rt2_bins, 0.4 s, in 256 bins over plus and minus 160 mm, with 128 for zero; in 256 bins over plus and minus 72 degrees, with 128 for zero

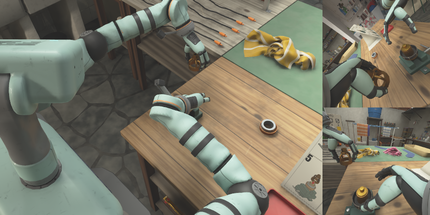R 509 68 134, 34 53 -77, 84 -54 0, 72, tips 13 -3 105, 18 81 105, 4 82 105. L 638 159 149, 0 0 -100, -12 99 0, 38, tips 13 -14 104, 19 -66 105, 3 -64 105. Base. Camera 62 -325 839, 40 48 -78, 72 -69 -6

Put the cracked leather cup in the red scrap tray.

0 138 148 92 129 127 128 26 128 128 128 128 128 128 128 128 128 128 128 128 128 128 128 183 128 128 128 128 128 128 128 128 128 128 128 128
